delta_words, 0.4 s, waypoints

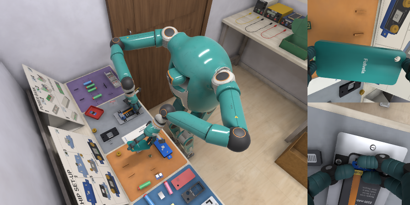R -129 993 762, 7 100 5, 78 -2 -63, 6, tips 0 -14 129, 12 6 131, -12 11 130. L -68 878 442, -54 79 -29, -63 -61 -49, 120, tips 0 70 145, 12 -66 147, -12 -68 147. Base. Camera 1008, 0 78 63, 100 0 0

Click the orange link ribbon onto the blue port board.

R right 0 close 6t500503499i500499498m500496499 L right 0 tipaway 1 close 15t500488503i500510502m500509502 B500500500
